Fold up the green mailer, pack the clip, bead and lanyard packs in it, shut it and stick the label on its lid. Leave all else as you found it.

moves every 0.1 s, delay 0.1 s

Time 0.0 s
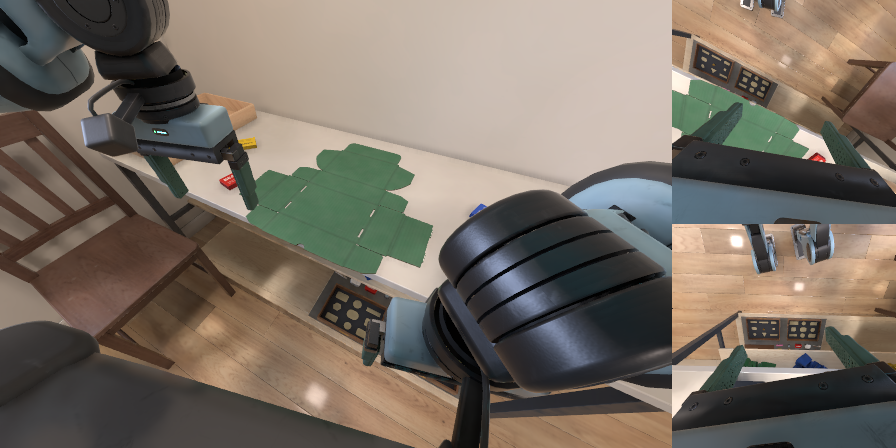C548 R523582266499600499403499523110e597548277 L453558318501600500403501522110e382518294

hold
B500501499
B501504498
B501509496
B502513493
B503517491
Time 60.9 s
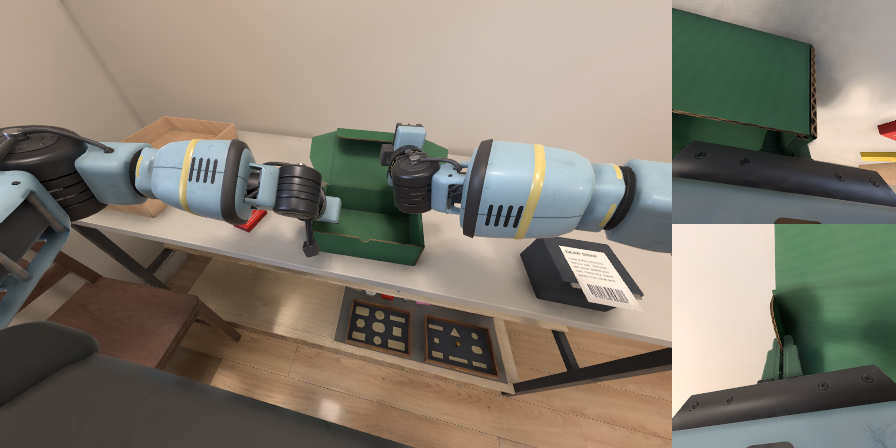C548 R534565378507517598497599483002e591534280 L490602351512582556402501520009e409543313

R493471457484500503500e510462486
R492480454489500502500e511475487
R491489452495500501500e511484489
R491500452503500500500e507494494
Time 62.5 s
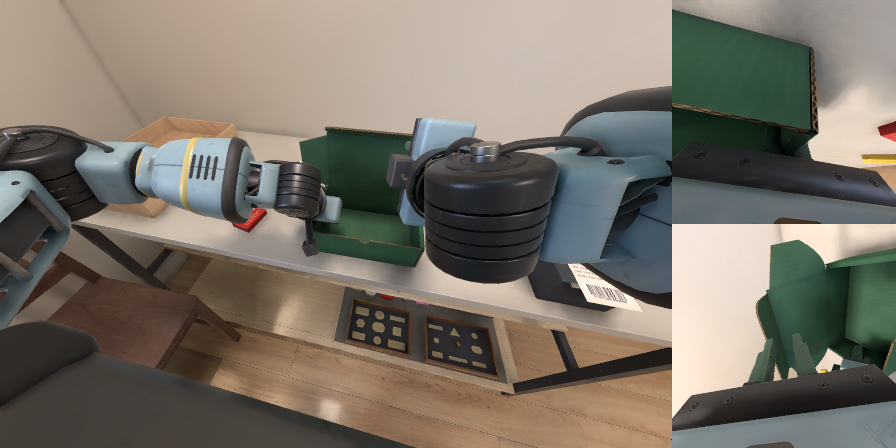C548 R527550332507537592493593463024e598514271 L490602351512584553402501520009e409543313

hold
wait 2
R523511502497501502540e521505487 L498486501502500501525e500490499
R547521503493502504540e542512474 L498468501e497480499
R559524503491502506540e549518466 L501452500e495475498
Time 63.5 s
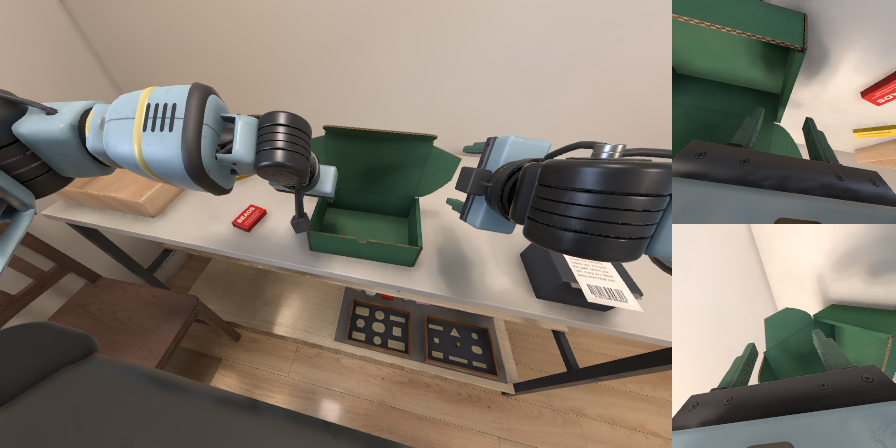C548 R555562334506553585483584449079e620522253 L485583349512584554402500522062e403532310

R555524511485503509500 L440510484493506502500e446507467
R556524512484503509500 L442515485491507503500e449508464
R555524512483504510500 L443517486489508504500e456509463
R554525511481504511500 L442517488488509504500e461509462
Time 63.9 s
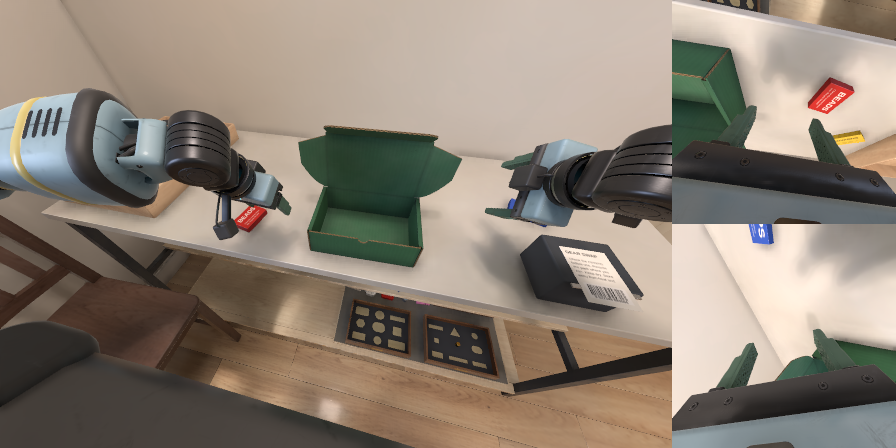C548 R579572339501570572470569434079e630527241 L460587342513589544405499530074e380535296

R554524509480504512500 L445515489488510504500e468507465
R550523507480504512500 L466510493492506502500
R546521506480504512500 L488503498497502501500
R539519504482504511500
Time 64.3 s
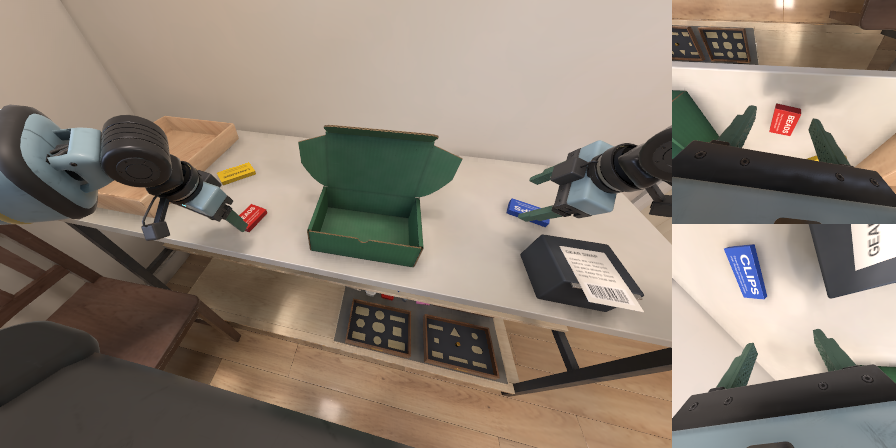C548 R603582343492587549456541420079e630530242 L439592338514595529409501542074e366538282

R530515502485504509500
R524511500487503508500
R523511500488503507500
R524512500488503507500
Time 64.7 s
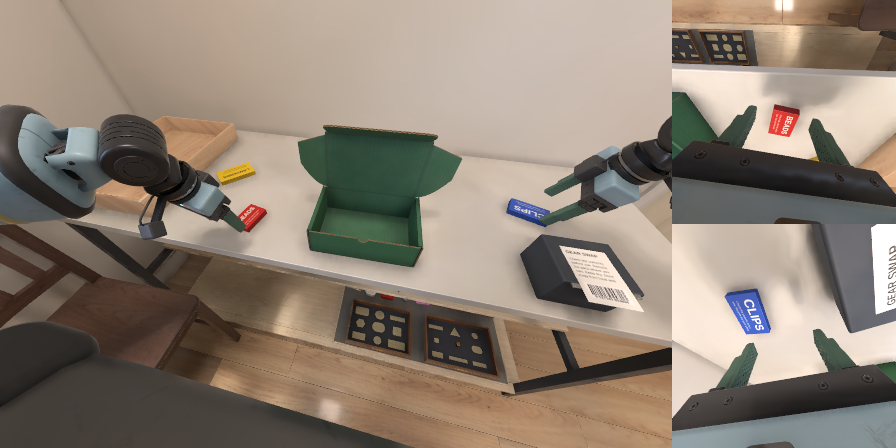C548 R617589344480594528447514416079e625534251 L439592338513595528409500542074e366538282

R516508501492502505500
hold
R501499500
hold
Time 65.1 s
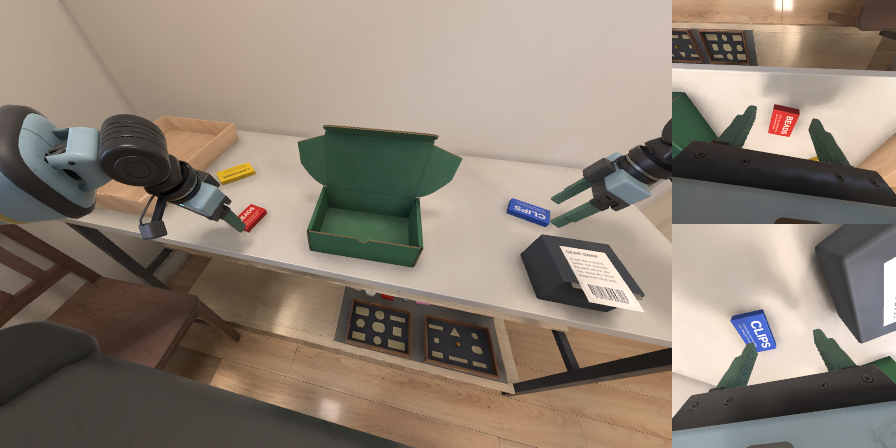C548 R623592344474595517444500417079e619537259 L439592338513595528409500542074e366538282

hold
hold
hold
R501500500
hold
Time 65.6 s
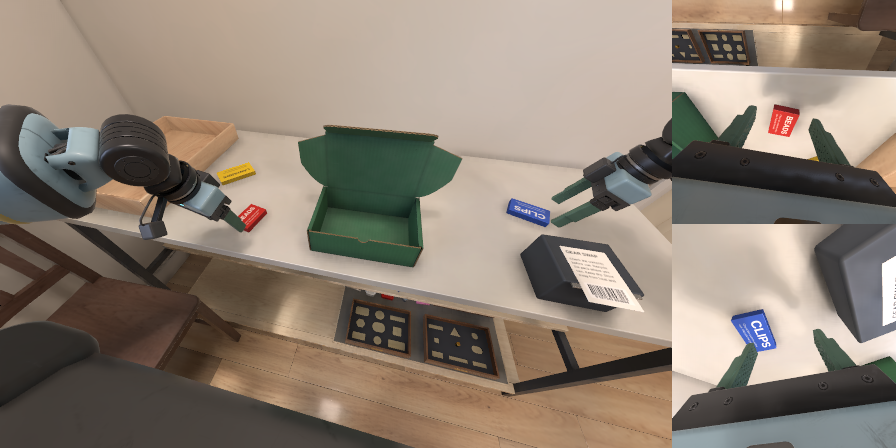C548 R624592344474595518444500417079e619537259 L439592338513595528409500542074e366538282

hold
hold
B503500500
B514500500
B527500500
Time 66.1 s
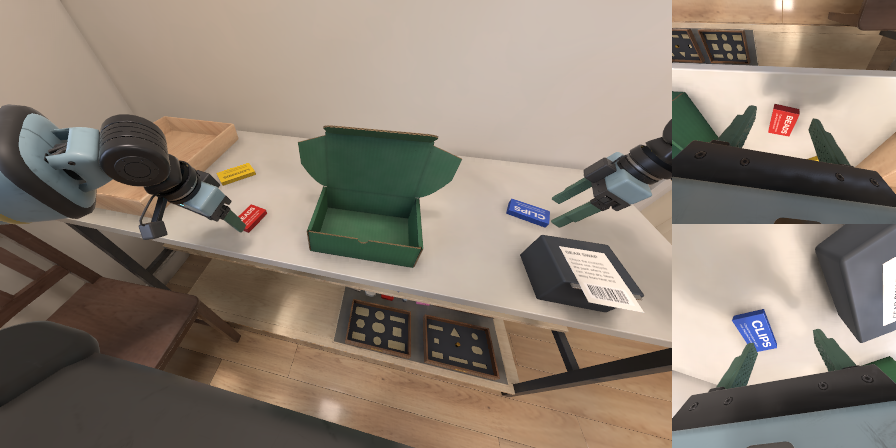C548 R624592344475595518444501417079e619537259 L439592338513595528409500542074e366538283

B536500500
B534500501
B521500501
hold
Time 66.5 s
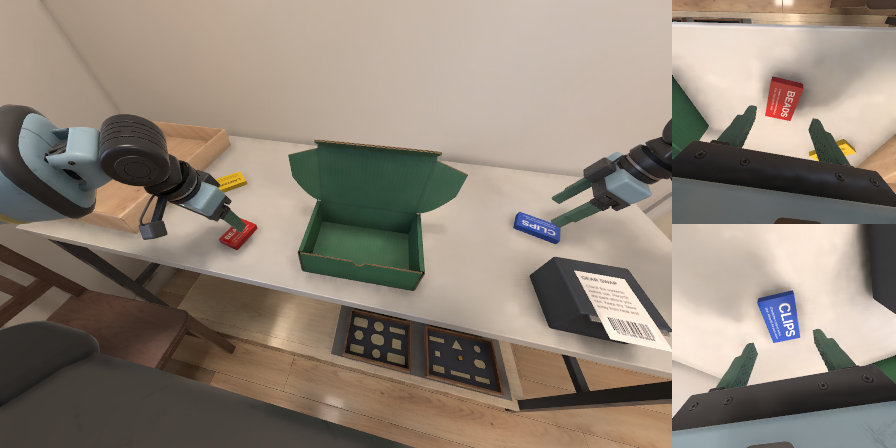C548 R624593343474595517444500417079e619537258 L439593337513595528409500542074e366537281

hold
hold
hold
hold
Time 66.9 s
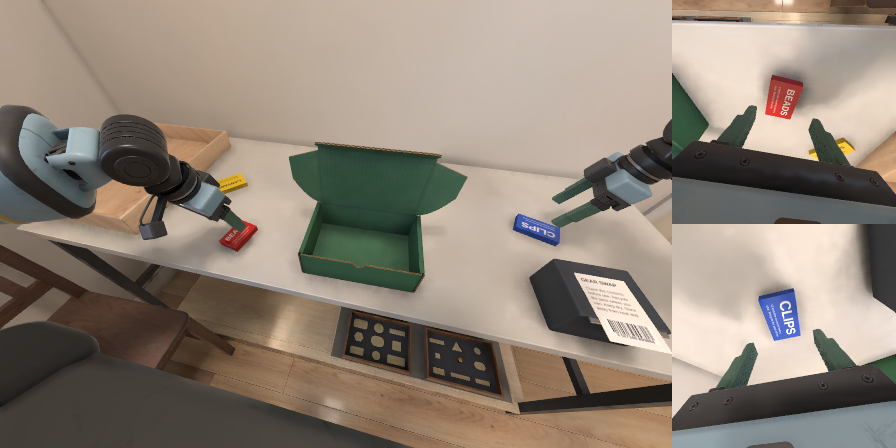C548 R624592344474595518444500417079e619537259 L439592338513595528409500542074e366538283

hold
hold
hold
R500503500500500500496 L501503501500500500496
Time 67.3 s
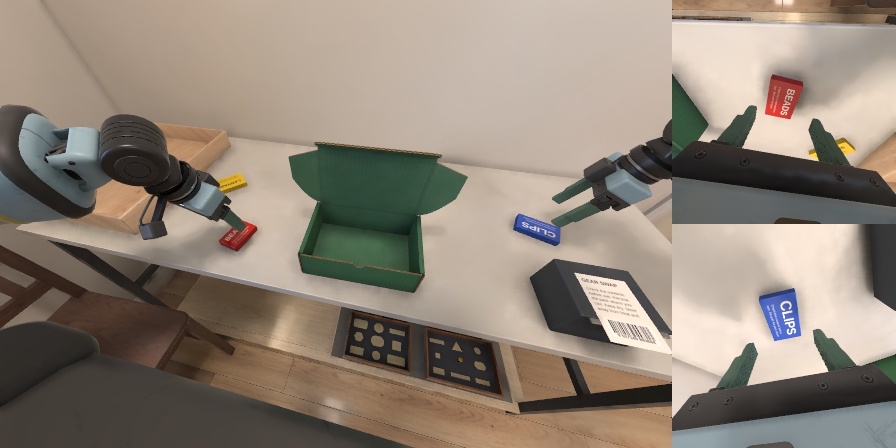C548 R624592344474595518444500417079e619537259 L439592338513595528409500542074e366538283

R498517501 L504515503500501500500
R497532501500501500496 L507528504500501500496
R498536501 L505531503500501500496
R499530501500501500496 L502525501500501500496
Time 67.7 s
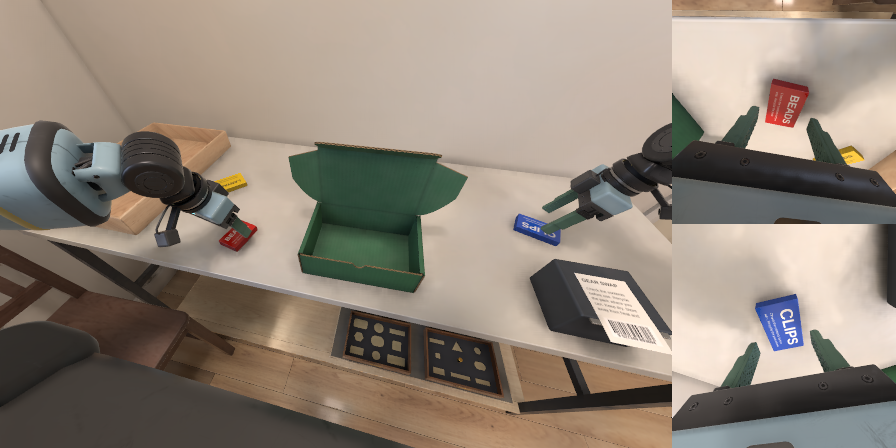C548 R623601344475595518444500417071e619541259 L441600339513595528410500543066e368540284

R499516500 L500514500500500500496
R500505500500500500496 L500505500500500500496
L500500500500500500496
R500500500500500500496 L500500500500500500496
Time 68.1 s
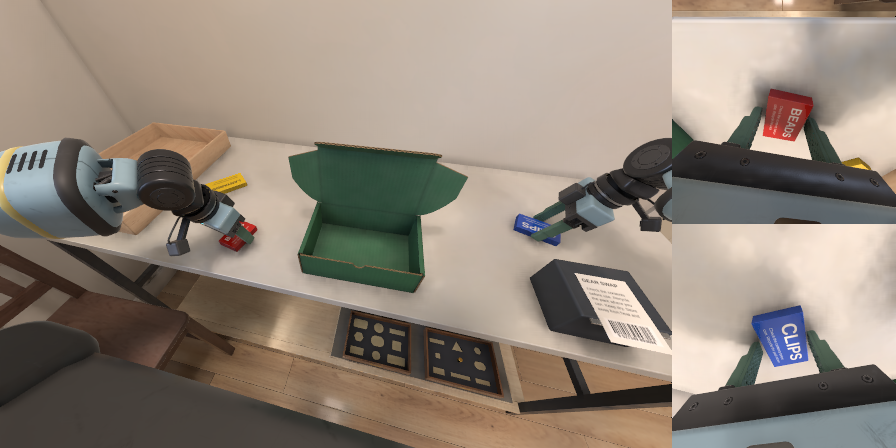C548 R623607344475595518443500418063e619545260 L441606339513595528410500543058e369542285

L500500500500500500496
R500500500500500500496 L500500499500500500496
L500500499500500500496
R500500500500500500496 L500500500500500500496
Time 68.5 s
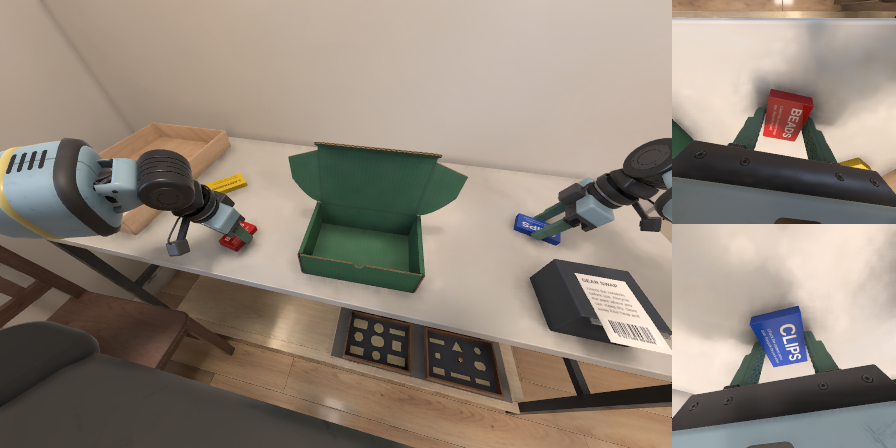C548 R623607344475595518443500418055e619545260 L441606339513595528410500543050e368542285

L500500500500500500496
R500500500500500500496
L500500500500500500496
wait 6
R500497500 L500497500
R499482499 L500482500
R496468498500501500500e505481495 L503467500500499500500
